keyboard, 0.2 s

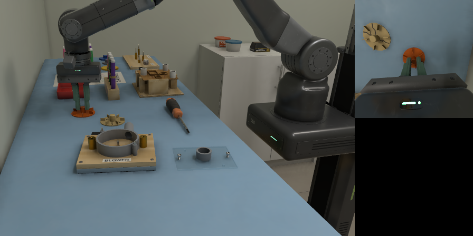R -261 326 866, 0 100 0, -99 0 -12, 14. Base. Camera 1172, 1 38 92, 100 -3 0

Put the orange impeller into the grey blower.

> r8 x14
